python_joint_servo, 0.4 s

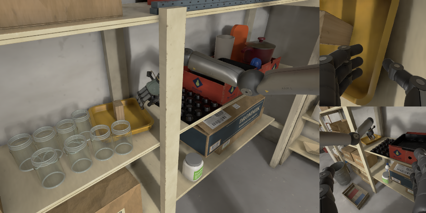R joints 45 45 -18 115 -65 31 165, 484 -58 1352, -1 99 -17, 99 -1 -13, 126, tips 0 -75 145, 23 74 147, 0 74 147, -23 74 147. L joints 56 31 54 52 68 -48 -11, 440 860 1069, 9 52 -85, 61 -70 -37, 32, tips 0 26 145, 23 -25 146, 0 -24 147, -23 -24 146. Torso joints 877. Camera -403 717 1568, 85 8 -52, 8 -100 -1
right.servo_j([0.787, 0.787, -0.314, 2.002, -1.130, 0.543, 2.880])
right.gripper.move(0.126)
right.move_thumb(0.000, -0.075, 0.145)
right.move_index(0.023, 0.074, 0.147)
right.move_middle(0.000, 0.074, 0.147)
right.move_ring(-0.023, 0.074, 0.147)
left.servo_j([0.973, 0.537, 0.941, 0.910, 1.183, -0.832, -0.184])
left.gripper.move(0.032)
left.move_thumb(0.000, 0.026, 0.145)
left.move_index(0.023, -0.025, 0.146)
left.move_middle(0.000, -0.024, 0.147)
left.move_ring(-0.023, -0.024, 0.146)
torso.move(0.877)

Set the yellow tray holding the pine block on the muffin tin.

left.servo_j([0.948, 0.543, 1.013, 0.811, 1.027, -0.764, -0.069])
left.gripper.move(0.017)
left.move_thumb(0.000, 0.014, 0.142)
left.move_index(0.023, -0.018, 0.145)
left.move_middle(0.000, -0.016, 0.145)
left.move_ring(-0.023, -0.018, 0.145)
